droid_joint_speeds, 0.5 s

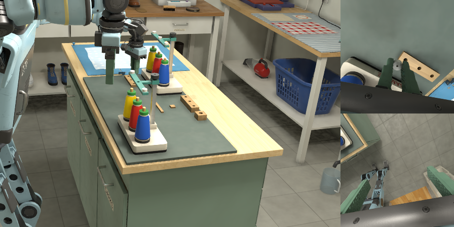R joints -10 130 31 92 -52 94 -159, 400 -407 432, 0 0 -100, 0 -100 0, 110. L joints 90 63 -90 77 -92 81 -130, 488 491 105, 0 0 -100, -58 81 0, 16. Torso joints 511. Base. Camera 438 -1736 936, 9 90 -42, 99 -7 8

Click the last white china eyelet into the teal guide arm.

[0.00, 0.00, 0.00, 0.00, 0.00, 0.00, 0.00, 0.00, 0.24, -0.16, 0.02, 0.42, 0.04, 0.25, 0.57, 1.00, 0.000, 0.000, 0.000, 0.000]
